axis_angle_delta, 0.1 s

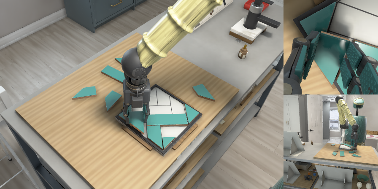R 643 -13 935, 0 1 -100, -67 -74 -1, 46. Base. Camera 244 398 1675, 45 -49 -74, -72 -69 2

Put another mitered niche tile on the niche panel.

position: -0.8 -0.5 -0.4; rotation: -0.22 0.26 -0.94 1.6; gripper: 3.6
base: 0.0 0.0 0.0
